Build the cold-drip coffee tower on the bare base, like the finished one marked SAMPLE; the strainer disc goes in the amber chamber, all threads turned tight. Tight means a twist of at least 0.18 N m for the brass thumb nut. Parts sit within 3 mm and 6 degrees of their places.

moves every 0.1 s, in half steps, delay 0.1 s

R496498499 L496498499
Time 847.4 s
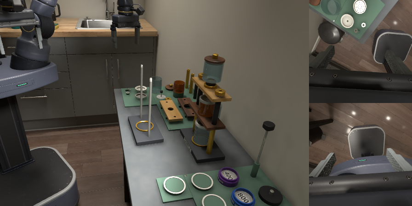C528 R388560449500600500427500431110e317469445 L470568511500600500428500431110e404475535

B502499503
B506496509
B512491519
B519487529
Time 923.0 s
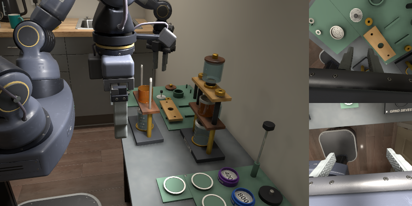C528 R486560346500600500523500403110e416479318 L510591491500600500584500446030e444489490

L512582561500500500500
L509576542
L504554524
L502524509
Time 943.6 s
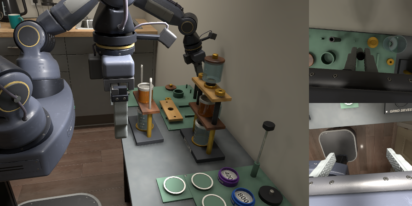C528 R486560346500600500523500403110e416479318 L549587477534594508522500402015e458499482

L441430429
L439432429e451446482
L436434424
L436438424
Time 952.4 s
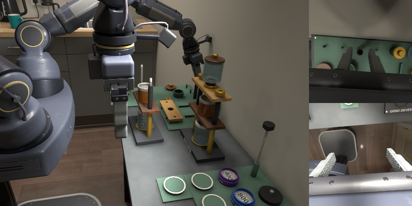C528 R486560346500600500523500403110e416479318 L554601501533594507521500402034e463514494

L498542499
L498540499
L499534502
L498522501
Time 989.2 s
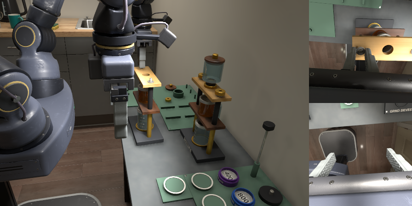C528 R486560346500600500523500403110e416479318 L491569447500600500522500402018e429477482

L498512501
hold
L498500501500500500500
hold
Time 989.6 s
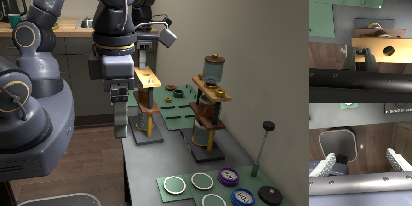C528 R486560346500600500523500403110e416479318 L491571447500600500522500402018e430477482

hold
L498500501500500500515
hold
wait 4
L498496499
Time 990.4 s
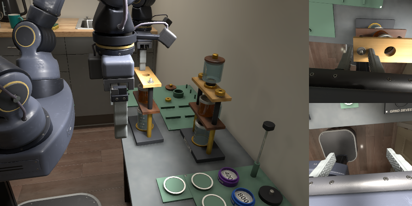C528 R486560346500600500523500403110e416479318 L491571447500600500522500402033e430477482

L501470502
L507444512500500500512
L524452540
L543482570
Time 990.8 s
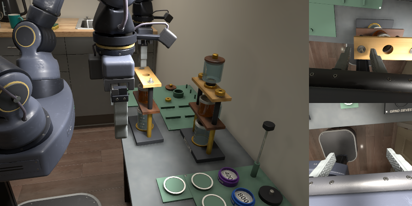C528 R486560346500600500523500403110e416479318 L492564449500600500522500402045e428477483

L553522585
L553546585
L550562581
L547568576
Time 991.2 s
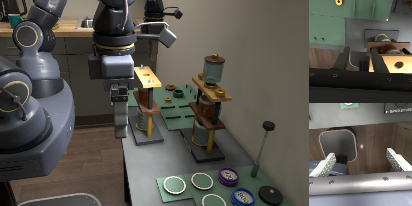C528 R486560346500600500523500403110e416479318 L505571467499600500522500402045e435482487

L545572571
L543576568e550548529
L542584566501500498500e550554531
L537588560
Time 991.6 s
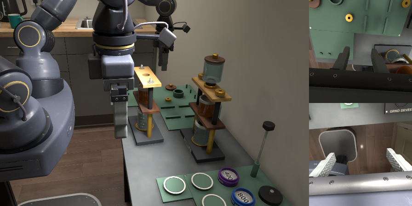C528 R486560346500600500523500403110e416479318 L514587481499600500522500402045e446491493

L531594552
L525596542
L517592528
L508578515
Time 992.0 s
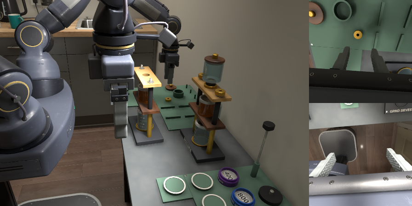C528 R486560346500600500523500403110e416479318 L520606490499600500522500402045e455504496

L503544505
L499516502
hold
hold
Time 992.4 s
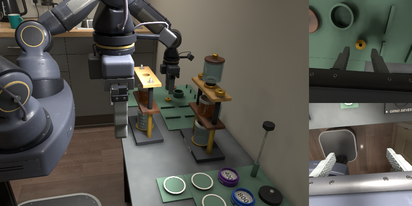C528 R486560346500600500523500403110e416479318 L520612491500600500522500402045e457507497

L498524499
L498552499
L498564499
L498552499
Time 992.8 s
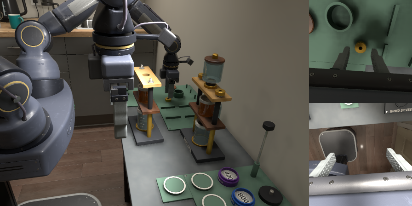C528 R486560346500600500523500403110e416479318 L520622491500600500522500402045e461512497

L498530499
hold
hold
L498498499500500500476
hold
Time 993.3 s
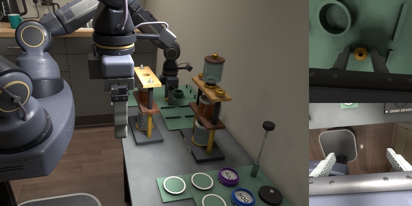C528 R486560346500600500523500403110e416479318 L520625491500600500522500402045e462514497

hold
hold
hold
hold
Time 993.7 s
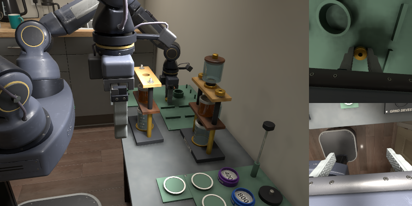C528 R486560346500600500523500403110e416479318 L520625491500600500522500402027e462514497

hold
L498498501500500500493
L498498501500500500504
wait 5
L498474499
L499448498
L498432493
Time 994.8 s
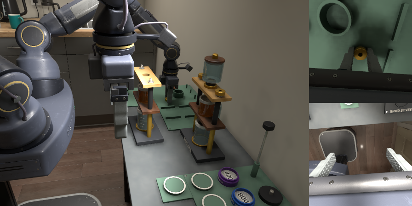C528 R486560346500600500523500403110e416479318 L520620491500600500522500402027e460511496

L494432486
L492426471
L488418455e471452484
L485416442
